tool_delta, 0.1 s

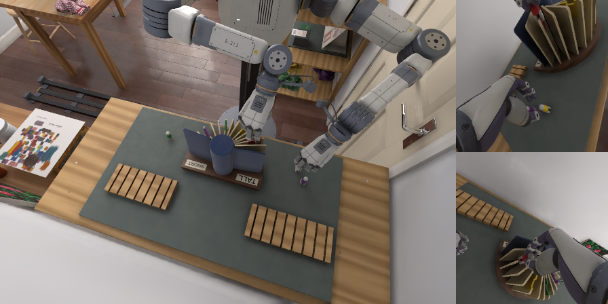R 84 587 357, 2 100 -1, -51 0 -86, 5, tips 15 36 124, 24 55 126, 6 56 125, -10 43 57, -21 42 52. L 260 714 320, 0 100 0, 82 0 57, 25, tips 15 -27 125, 23 -67 126, 7 -67 125, -10 -40 66, -21 -39 60. Base. Camera 1678, -1 89 45, 100 1 0

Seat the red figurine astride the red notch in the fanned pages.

R500501506500500499495t500505498i499497499m500497499r500500500l500500500 L500501513500500497501t500500500i500500500m500500500r500500500l500500500 B500500500
